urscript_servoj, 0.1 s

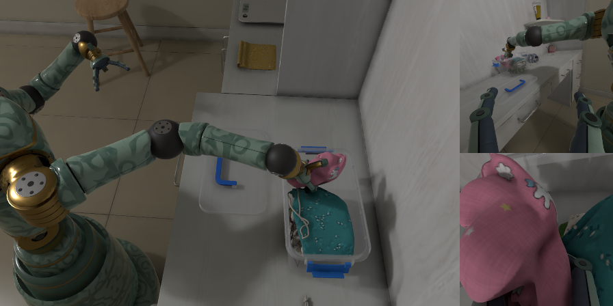R joints 100 3 90 57 -62 -64 58, 582 -445 116, 59 -18 -79, -51 -84 -19, 1, tips 0 -7 85, 0 6 84. L joints 33 38 -3 109 125 -82 24, 371 117 178, -8 -99 -8, -97 10 -23, 83, tips 0 50 96, 0 -49 97. Torso joints 232. Camera 93 -721 915, 38 47 -80, 76 -65 -1
servoj([1.7517, 0.0588, 1.5639, 0.9940, -1.0876, -1.1179, 1.0194]) # right
rq_move(251) # right
set_thumb([0.000, -0.007, 0.085]) # right
set_index([0.000, 0.006, 0.084]) # right
servoj([0.5846, 0.6654, -0.0539, 1.9081, 2.1822, -1.4388, 0.4178]) # left
rq_move(0) # left
set_thumb([0.000, 0.050, 0.096]) # left
set_index([0.000, -0.049, 0.097]) # left
set_torso([0.232])

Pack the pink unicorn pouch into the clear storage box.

servoj([1.7177, 0.0575, 1.5780, 0.9951, -1.0588, -1.0930, 1.0036]) # right
rq_move(255) # right
set_thumb([0.000, -0.006, 0.084]) # right
set_index([0.000, 0.005, 0.084]) # right
